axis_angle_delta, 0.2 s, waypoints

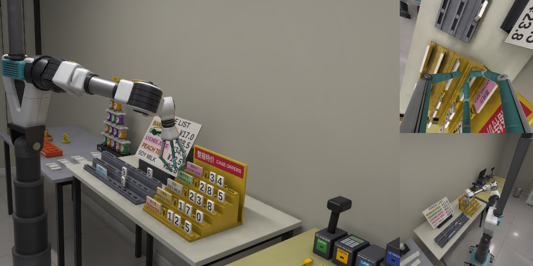R 453 -436 180, 18 -8 -98, 93 -32 20, 28, tips 0 -20 199, 17 10 199, -18 10 199. Base. Camera -898 -1525 774, 79 56 -24, 59 -80 6

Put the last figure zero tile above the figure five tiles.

position: -0.9 7.5 -1.7; rotation: -0.21 -0.74 -0.63 3.2; gripper: 2.8; thumb: 0.0 0.0 0.0; index: 0.0 0.0 0.0; middle: 0.1 0.0 0.0
base: 0.0 0.0 0.0
